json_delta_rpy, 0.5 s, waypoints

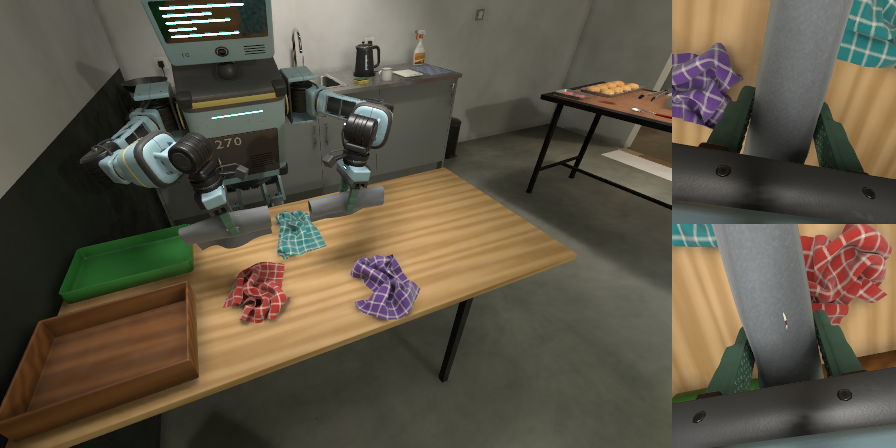R 580 -95 201, 1 21 -98, 100 -1 1, 49. L 586 219 191, -1 -21 -98, -100 0 1, 49. Base. Camera 1309 -64 681, -76 26 -59, 35 94 -4

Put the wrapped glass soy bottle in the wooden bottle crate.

{"right": {"position": {"x": -0.2, "y": -0.1, "z": 0.9}, "rotation": {"roll": -0.2, "pitch": 0.0, "yaw": 0.3}, "grip": 0.36}, "left": {"position": {"x": -0.7, "y": 0.3, "z": 1.2}, "grip": 0.36}, "base": {"forward": 4.2, "left": -18.5, "turn_left": 0.0}}
